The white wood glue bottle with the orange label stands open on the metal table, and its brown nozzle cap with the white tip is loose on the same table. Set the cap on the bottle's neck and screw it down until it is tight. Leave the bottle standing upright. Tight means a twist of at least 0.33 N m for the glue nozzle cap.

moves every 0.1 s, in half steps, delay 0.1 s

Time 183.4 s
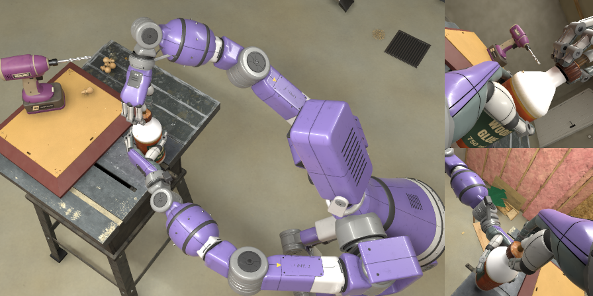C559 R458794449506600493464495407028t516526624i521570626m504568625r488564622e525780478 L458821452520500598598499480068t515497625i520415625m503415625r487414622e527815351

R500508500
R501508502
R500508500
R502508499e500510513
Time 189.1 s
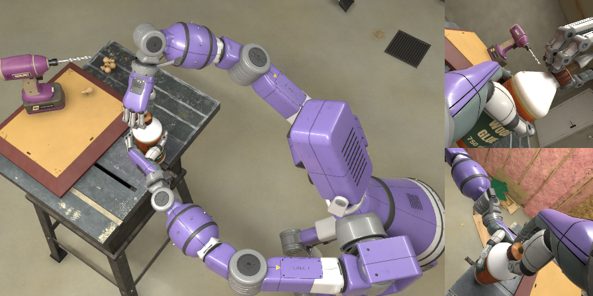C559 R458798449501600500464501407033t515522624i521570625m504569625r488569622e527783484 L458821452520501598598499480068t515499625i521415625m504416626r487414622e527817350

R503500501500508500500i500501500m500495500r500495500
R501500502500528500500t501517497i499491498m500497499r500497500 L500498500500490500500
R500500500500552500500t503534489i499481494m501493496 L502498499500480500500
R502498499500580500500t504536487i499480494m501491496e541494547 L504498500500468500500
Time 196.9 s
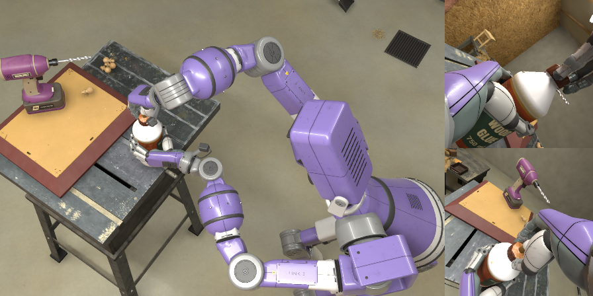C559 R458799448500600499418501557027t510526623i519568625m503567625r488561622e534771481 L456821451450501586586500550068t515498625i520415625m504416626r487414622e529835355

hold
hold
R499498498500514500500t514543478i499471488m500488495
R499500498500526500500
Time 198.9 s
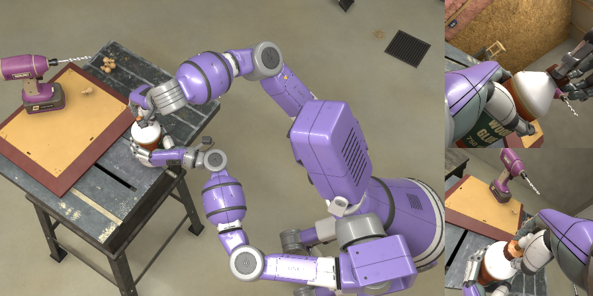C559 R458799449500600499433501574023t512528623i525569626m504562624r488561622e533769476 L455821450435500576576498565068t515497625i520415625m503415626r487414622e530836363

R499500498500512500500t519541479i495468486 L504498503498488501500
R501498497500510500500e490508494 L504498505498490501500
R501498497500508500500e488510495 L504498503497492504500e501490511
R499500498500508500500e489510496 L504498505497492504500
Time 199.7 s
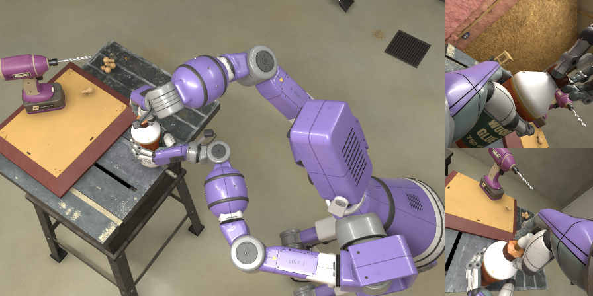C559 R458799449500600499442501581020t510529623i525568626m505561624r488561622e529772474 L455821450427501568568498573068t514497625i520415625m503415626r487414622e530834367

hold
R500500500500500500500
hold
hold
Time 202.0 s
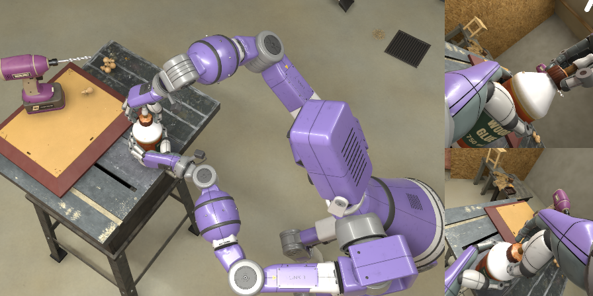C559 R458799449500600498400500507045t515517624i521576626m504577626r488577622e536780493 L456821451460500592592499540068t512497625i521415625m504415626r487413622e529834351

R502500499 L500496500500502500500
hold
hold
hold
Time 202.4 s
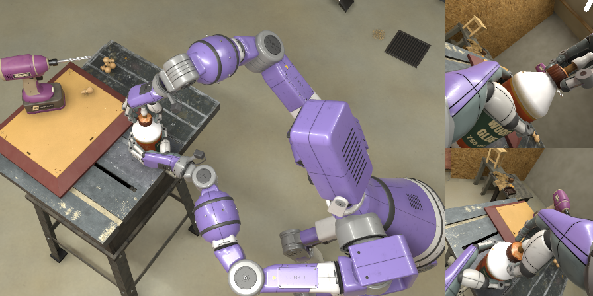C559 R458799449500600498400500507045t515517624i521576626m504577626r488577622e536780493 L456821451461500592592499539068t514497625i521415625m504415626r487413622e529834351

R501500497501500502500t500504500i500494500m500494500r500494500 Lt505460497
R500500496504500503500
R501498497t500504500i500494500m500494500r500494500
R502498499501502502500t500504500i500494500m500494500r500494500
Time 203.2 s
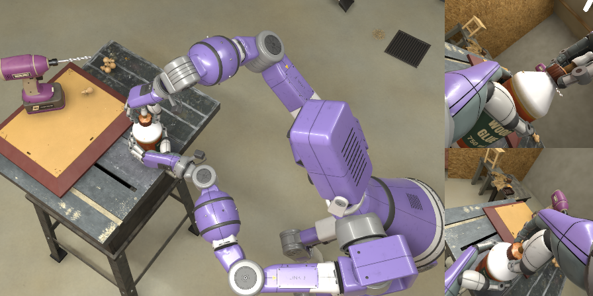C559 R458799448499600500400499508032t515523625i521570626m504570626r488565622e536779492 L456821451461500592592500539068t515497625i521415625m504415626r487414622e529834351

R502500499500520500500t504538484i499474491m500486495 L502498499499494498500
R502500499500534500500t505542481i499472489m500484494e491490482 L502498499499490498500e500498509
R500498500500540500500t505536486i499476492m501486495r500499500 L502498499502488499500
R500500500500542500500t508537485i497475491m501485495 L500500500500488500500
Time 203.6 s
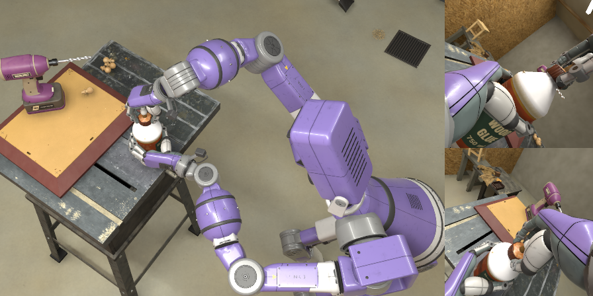C559 R458799448499600500403499525027t512526623i524567625m504569625r488562622e535778490 L456821451457501590590499543068t515497625i521415625m504415626r487414622e529834352

R501500502500542500500t511541481i496474490m501483494 L500500500500486500500e500498513
R501498502500544500500t514541481 L499498498500486500500
R502498499500544500500t517541481i496476490m500482493 L499498498502486499500
R502498499500542500500t520541481 L498498496501486497500
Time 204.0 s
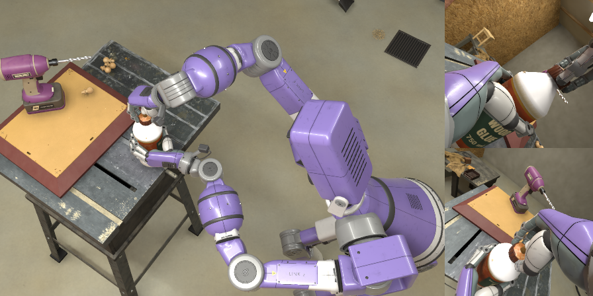C559 R458799448498600500415499552024t503527622i526563625m505570626r488561622e533775485 L456821451449500586586500551068t514498625i521415626m504415626r487414622e529834355

R503500501499534498500t524541481m499480492 L498500496501488497500
R501500502500490500500t528541481i496479491 L500498500500502500500
Rt530541480r500494498
R503498501
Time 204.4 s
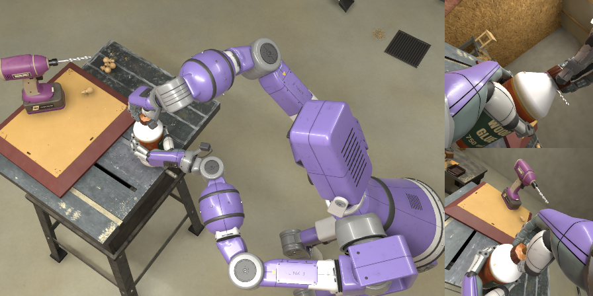C559 R457799448498600500418498557024t500527622i523562625m504570626r488562622e532773482 L456821451449500586586500551068t514498625i521416626m504416626r487414622e529835356

Rt528543479m500481492r500498499 Lt506459497i499527496
Rr500502500
Rt518530490i498485494m500487495r500501500
Rt505507499i499496499m500497499r500499500
Rt500499500i500501500m500501500r500499500
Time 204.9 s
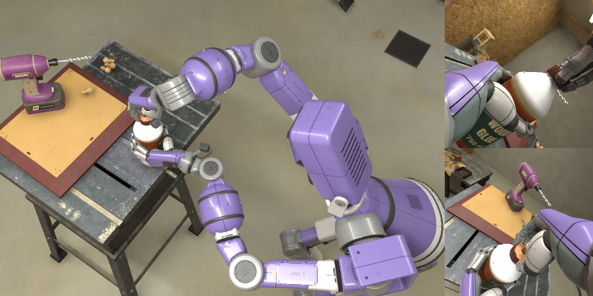C559 R457799448498600500417498556025t502527622i523563625m504570626r487560621e533774483 L456821451449500586586500551068t515498625i521416626m503416626r487414622e529835356

Rt501498500m500501500r500501500
R501492502t502498500i500502500m500501500r500502500
R502464504t502498500i500502500m500502500r500503500
R505430506t505493501i499507500m500506500r500509500
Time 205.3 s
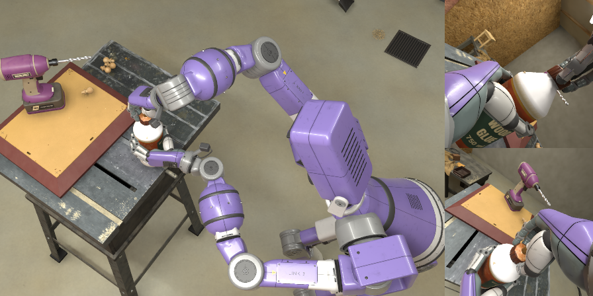C559 R457799448498600500418499557030t501524622i524565625m504572626r487561621e533773482 L456821451448500585585500552068t514498625i521416626m503416626r487414622e529835356

R508398507500496500500t509488502i499513500m500510500r501512500
R515388517500490500500t510486502i498517500m500514499r501516500e509472469
R540412545500478500500t508491501i498512500m500509499r500514500e525488519
R565448573502468499500m500503499r500511500e544506572
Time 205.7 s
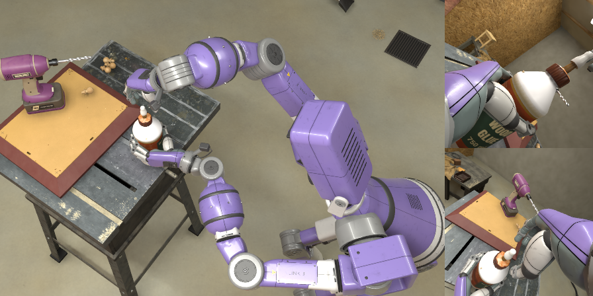C559 R459780450498600499416499555053t510513624i522579625m504582626r488574622e535768476 L456821451448500585585499552068t516498625i520415625m503416626r487415622e529835356

R584472595502464499500t503499500m500498500e560522604
R590488596501464497500m500498500e568530602 L502496508500504500500
R592494597501464497500t501500500e574536595 L498498523500514500500
R587496591501464497500e573534580 L499496547502528499500
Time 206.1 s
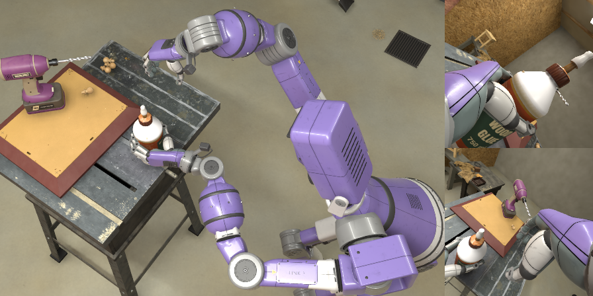C559 R474773467499600500406499534061t515509624i521584625m504584625r488585622e545771494 L456821451448500586586499552068t516498625i520415625m503416626r487415622e529835356

R573498576499470498500e553532559 L497494571502540499500
R551498553499480498500e537522535 L495496580502546499500t502459497r501508499
R525500528501490497500 L494502579502546499500
R509498509 L496508564502538499500
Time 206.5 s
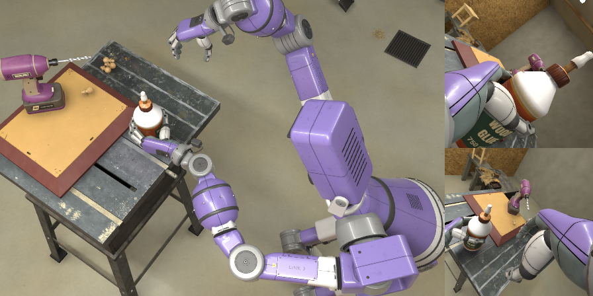C559 R489772483499600500401499513061t515509624i521584625m504584625r488585622e557778507 L456820465472499596596499528068t516498625i520415625m503416626r487415622e529832362

L498518541500522500500
L502526521
L502522508
L501510502
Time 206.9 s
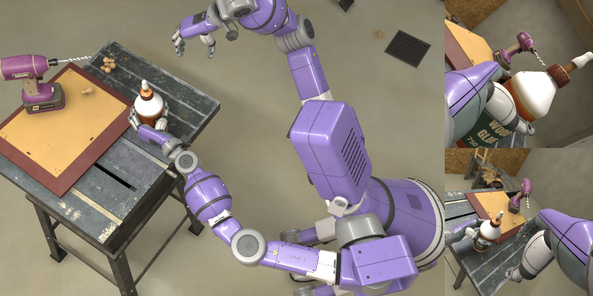C559 R490772484500600500401500512061t515509624i521584625m504584625r488585622e558778508 L456824475489498599599498511068t516498625i520415625m503416626r487415622e530832371

L500502500
Lt501459497
hold
hold
L500498500
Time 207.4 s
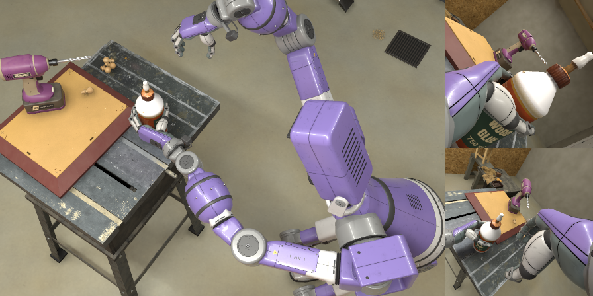C559 R490772484500600500401500512061t515509624i521584625m504584625r488585622e558778508 L456825475489498599599498511068t516498625i520415626m503416626r487415622e531833372

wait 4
R500500500
hold
hold
L500500500t500465499i500524497m501512498r501507499
L499504498t500486501i500510500m501505499r500503500
L499504498500498500500t500501500i500500501m500499500r500499500
Li500499500r500499500
Lt500500501i499499500m499498500r500498500
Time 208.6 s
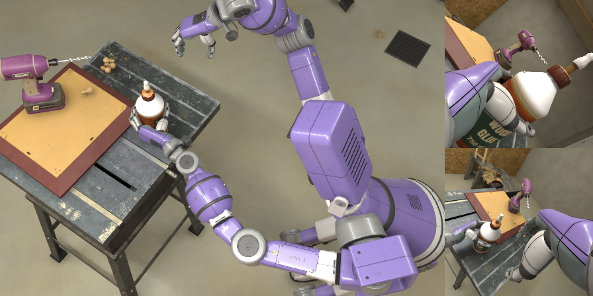C559 R490772484500600500401500512061t515509624i521584625m504584625r488585622e558778508 L456825475488498599599498512071t515501625i521414626m504415626r487414622e531833372

Lt500499501i499499500m500498500r500498500
L499502498500502500500t500501501i500496500m500495500r500495500
L498500496t499507498i500485499m500485499r500487500
L501500479t499508498i501480497m500482500r500485500
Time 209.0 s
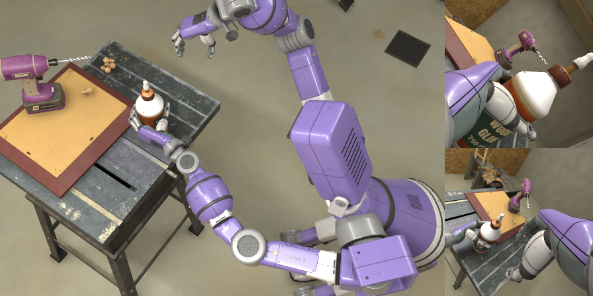C559 R490772484500600500401500512061t515509624i521584625m504584625r488585622e558778508 L456826475488498599599498512079t516505625i520411626m503412626r487411622e531833372

L504500458t498506498i501486498r500489499
L506500430t500504499i500496499m501494500r500493499
L510498415t500501500
L510490406t500499501i500502501
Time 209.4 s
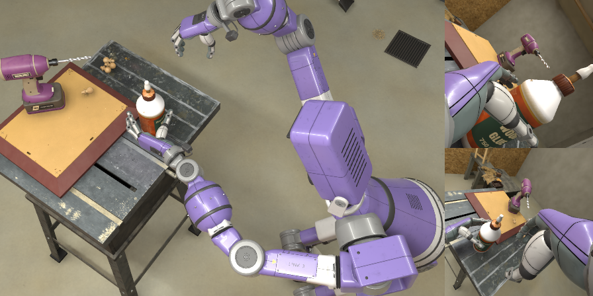C559 R490772484500600500401500512061t515509624i521584625m504584625r488585622e558778508 L457826467488498599599498512096t515514622i521393624m504394626r487395622e529834362

L510480412t500498501
L509470429e504494427
L507468452e504494454
L502480477
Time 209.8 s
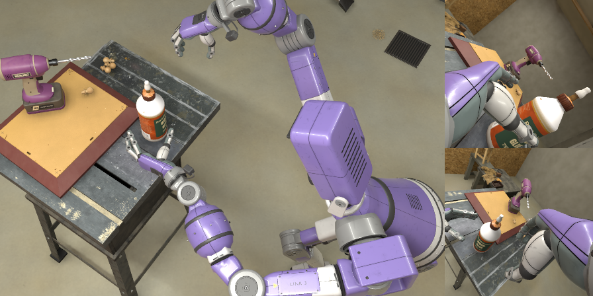C559 R490772484500600500401500512061t515509624i521584625m504584625r488585622e558778508 L459822450488498599599498512096t515512623i521394624m504394626r487393622e529834344

hold
L500500500
hold
hold
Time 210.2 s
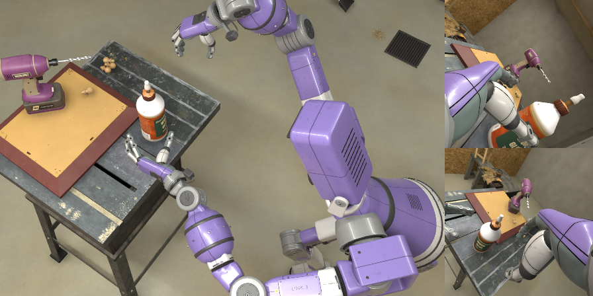C559 R490772484500600500401500512061t515509624i521584625m504584625r488585622e558778508 L459820447489498599599498511096t515512623i521395624m504394626r487393622e529833341

hold
hold
hold
hold
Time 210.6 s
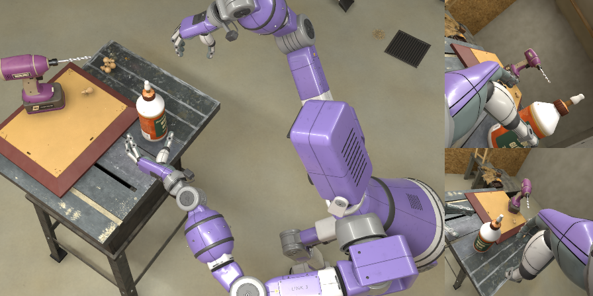C559 R490772484500600500401500512061t515509624i521584625m504584625r488585622e558778508 L459820447489498599599498511096t515512623i521395624m504394626r487393622e529833341

hold
hold
hold
hold
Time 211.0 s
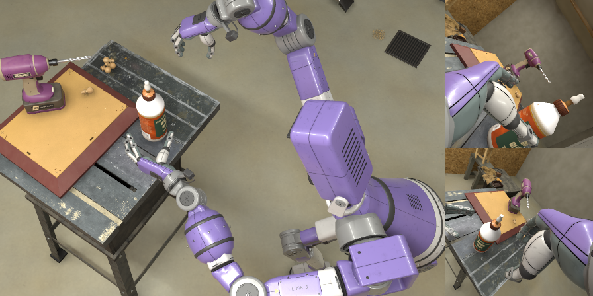C559 R490772484500600500401500512061t515509624i521584625m504584625r488585622e558778508 L459820447489498599599498511096t515512623i521395624m504394626r487393622e529833341

done
